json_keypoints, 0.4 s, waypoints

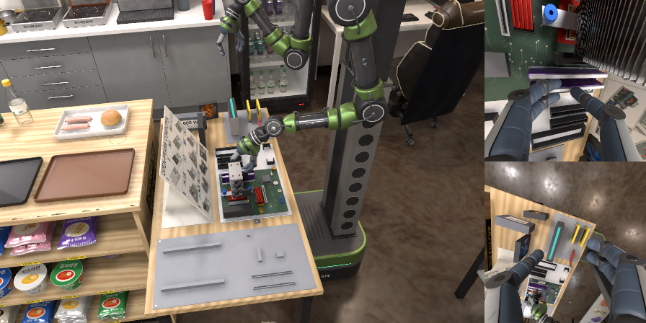R 391 -317 345, 0 0 -100, -91 -41 0, 65, tips 0 -42 145, 12 40 146, -12 40 146. L 411 179 65, 29 0 -96, 96 1 29, 14, tips 0 17 146, 12 -14 147, -12 -15 147. Base. Camera 493 1291 1068, -6 -75 -65, -99 11 -4
{"right": {"points": [390.5, -316.9, 464.8, 429.5, -299.5, 344.8, 351.7, -334.2, 344.8], "thumb": [0.0, -41.9, 145.4], "index": [11.5, 40.4, 146.5], "middle": [-11.5, 40.4, 146.5]}, "left": {"points": [376.1, 179.0, 180.3, 427.1, 179.3, 70.3, 394.5, 179.0, 60.5], "thumb": [0.0, 16.7, 145.5], "index": [11.5, -14.4, 147.0], "middle": [-11.5, -14.6, 146.7]}, "base": [0.0, 0.0, 0.000]}

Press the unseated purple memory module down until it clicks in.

{"right": {"points": [390.4, -316.8, 465.0, 429.5, -299.3, 345.0, 351.5, -334.1, 344.9], "thumb": [0.0, -42.4, 145.1], "index": [11.5, 40.7, 146.5], "middle": [-11.5, 40.7, 146.5]}, "left": {"points": [367.7, 179.2, 161.4, 416.7, 180.1, 50.6, 385.0, 179.9, 41.6], "thumb": [0.0, 16.1, 146.0], "index": [11.5, -14.5, 146.1], "middle": [-11.5, -14.0, 146.8]}, "base": [-0.2, -0.1, 0.000]}
